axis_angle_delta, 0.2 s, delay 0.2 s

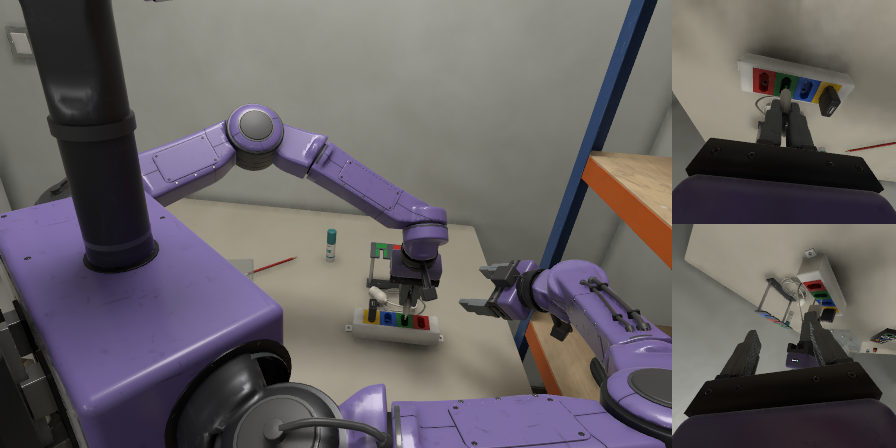R 620 -124 964, 23 79 -57, -87 -10 -49, 70. L 578 0 885, 19 17 -97, -66 75 0, 13. Base. Camera -55 -405 1468, 62 62 -49, 73 -68 6

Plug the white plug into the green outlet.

right position: 0.0 0.0 0.0
left position: -0.1 -0.2 -1.4; rotation: 0.52 0.59 -0.62 0.8; gripper: 0.0
base: 0.0 0.0 0.0
